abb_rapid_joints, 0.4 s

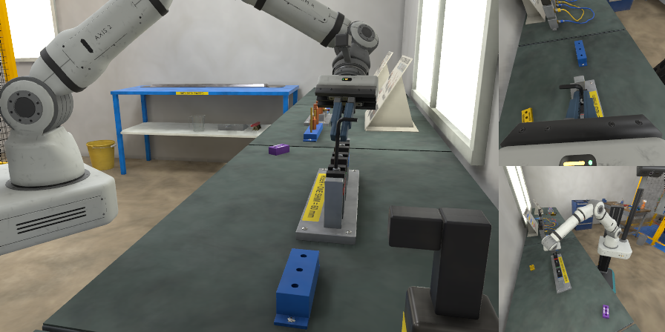R joints 38 46 73 -41 85 126, 433 -477 166, -64 -33 -70, -47 88 2, 6. Torso joints 499. Base. Camera -192 -951 323, 63 73 -27, 75 -66 -2
MoveAbsJ [38.1,46.0,73.4,-40.9,85.4,126.2], vmax, fine, tool0;
g_MoveTo 6.2;
Set_torso [499.3];
Set_base [0.0,0.0,0.0];

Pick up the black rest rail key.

MoveAbsJ [37.8,45.4,75.3,-41.7,83.0,125.9], vmax, fine, tool0;
g_MoveTo 0.0;
Set_base [-0.1,0.0,0.0];
